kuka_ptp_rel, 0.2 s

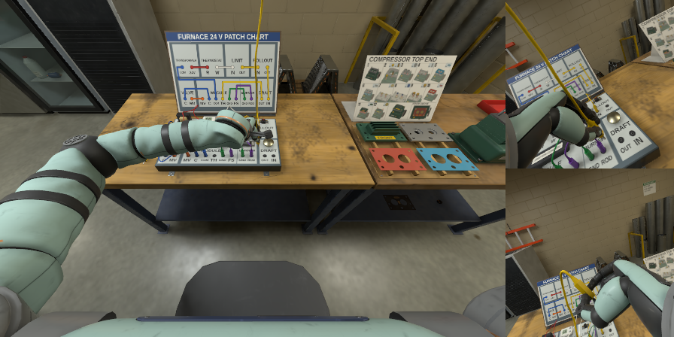R joints 128 71 -78 110 95 -71 154, 501 -64 590, 44 76 -47, 86 -50 0, 3, tips 16 27 90, 15 47 92, 5 37 53. L joints 73 36 -66 106 55 -85 121, 534 -17 190, 18 -35 -92, -98 -6 -16, 4, tips 13 -31 104, 20 -45 105, 5 -49 105. Torso joints 287. Base. Head 0 49. Camera 113 -1 586, 59 0 -80, 0 -100 0

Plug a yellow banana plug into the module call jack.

R: PTP_REL {A1 -0.05, A2 -0.03, A3 -0.01, A4 -0.07, A5 -0.03, A6 0.05, A7 -0.06}
R: GRIP(0.0)
R: SET_thumb({thumb_x -1.0, thumb_y -0.1, thumb_z 0.1})
L: PTP_REL {A1 0.00, A2 -0.02, A3 0.00, A4 -0.09, A5 0.00, A6 0.07, A7 -0.07}
L: GRIP(0.0)
